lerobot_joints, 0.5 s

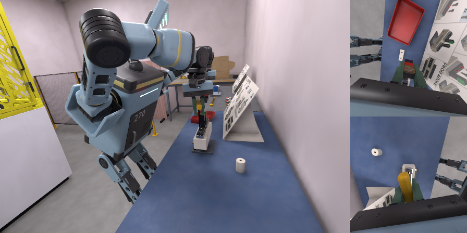R joints 158 24 -117 106 -54 75 138, 436 -93 212, 1 1 -100, -94 -34 -1, 17. L joints 140 52 -93 120 113 -97 -17, 400 220 220, 0 0 -100, 100 6 0, 24. Torso joints 425. Base. Camera 595 -678 430, -39 85 -35, 92 38 -10
{"right_j1.pos": 157.6, "right_j2.pos": 24.2, "right_j3.pos": -117.2, "right_j4.pos": 106.4, "right_j5.pos": -53.9, "right_j6.pos": 74.5, "right_j7.pos": 137.9, "right_grip.pos": 16, "left_j1.pos": 140.5, "left_j2.pos": 51.5, "left_j3.pos": -92.6, "left_j4.pos": 119.6, "left_j5.pos": 112.7, "left_j6.pos": -97.1, "left_j7.pos": -17.2, "left_grip.pos": 22, "t1.pos": 425.1, "forward.pos": 0.0, "left.pos": 0.0, "turn_left.pos": 0.0}

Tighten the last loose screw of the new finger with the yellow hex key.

{"right_j1.pos": 159.3, "right_j2.pos": 23.2, "right_j3.pos": -119.6, "right_j4.pos": 106.4, "right_j5.pos": -52.3, "right_j6.pos": 72.9, "right_j7.pos": 150.1, "right_grip.pos": 0, "left_j1.pos": 140.5, "left_j2.pos": 51.5, "left_j3.pos": -92.5, "left_j4.pos": 119.6, "left_j5.pos": 112.8, "left_j6.pos": -97.1, "left_j7.pos": -17.2, "left_grip.pos": 0, "t1.pos": 425.1, "forward.pos": 0.0, "left.pos": 0.0, "turn_left.pos": 0.0}
